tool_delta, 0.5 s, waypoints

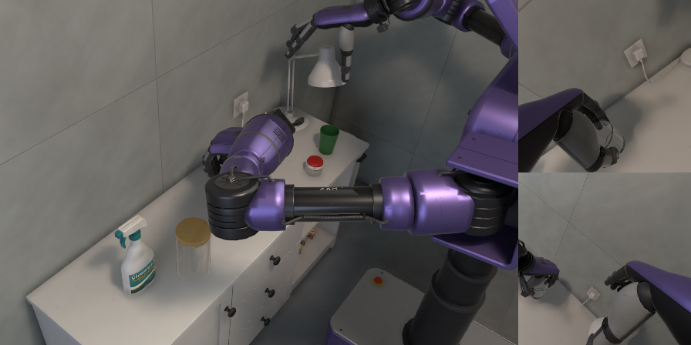R 263 894 1535, -16 99 2, -90 -16 42, 168, tips 26 -19 216, 37 182 218, 7 183 219, -22 184 213, -49 181 180. L 12 1225 1348, -2 100 3, 80 3 -60, 66, tips 27 -36 217, 37 -127 219, 7 -129 219, -22 -121 213, -48 -124 191. Camera 1330, 5 67 74, 100 -8 0

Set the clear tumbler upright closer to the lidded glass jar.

R500500500500500500500t500500500i500500500m500500500r500500500l500500500 L391583497496498500486t503468493i499520496m501512497r500500500l500500500
